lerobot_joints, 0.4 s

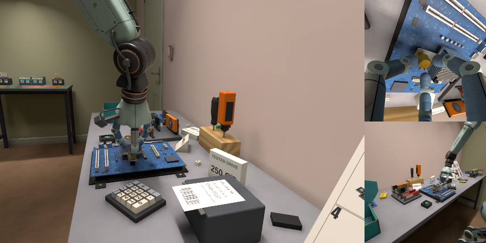R joints 3 13 125 34 39 -119, 361 66 80, 0 34 -94, 3 94 34, 26, tips 0 -21 147, 18 10 147, -18 10 147. Torso joints 214. Base. Camera 293 -525 303, 33 91 -25, 94 -33 4
{"j1.pos": 2.9, "j2.pos": 12.9, "j3.pos": 124.6, "j4.pos": 33.8, "j5.pos": 38.7, "j6.pos": -119.1, "grip.pos": 18, "thumb_x.pos": 0.0, "thumb_y.pos": -21.3, "thumb_z.pos": 146.7, "index_x.pos": 18.2, "index_y.pos": 10.3, "index_z.pos": 146.8, "middle_x.pos": -17.9, "middle_y.pos": 10.5, "middle_z.pos": 146.7, "t1.pos": 214.3, "forward.pos": 0.0, "left.pos": 0.0, "turn_left.pos": 0.0}

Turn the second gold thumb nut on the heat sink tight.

{"j1.pos": 3.1, "j2.pos": 12.9, "j3.pos": 124.5, "j4.pos": 33.4, "j5.pos": 39.0, "j6.pos": -148.7, "grip.pos": 18, "thumb_x.pos": 0.0, "thumb_y.pos": -21.6, "thumb_z.pos": 146.7, "index_x.pos": 18.2, "index_y.pos": 10.2, "index_z.pos": 146.6, "middle_x.pos": -18.2, "middle_y.pos": 10.7, "middle_z.pos": 146.9, "t1.pos": 214.3, "forward.pos": 0.0, "left.pos": 0.0, "turn_left.pos": 0.0}
